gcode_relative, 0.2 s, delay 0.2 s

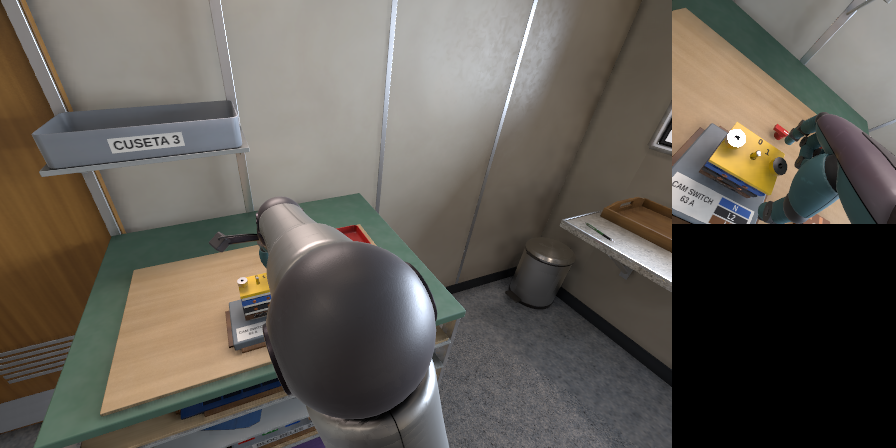R 585 72 134, 0 -1 -100, 100 0 0, 53, tips 15 0 124, 15 93 125, 6 43 74, -10 40 66, -21 39 59. Base. Camera 26 124 625, 79 -29 -55, -34 -94 0

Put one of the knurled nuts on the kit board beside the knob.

G91 G1 X0.0 Y0.0 Z0.0 A0.0 B0.0 C0.0 S49.9
M100 (thumb) -0.5 3.8 -0.5
M100 (index) 0.2 -2.5 -0.1
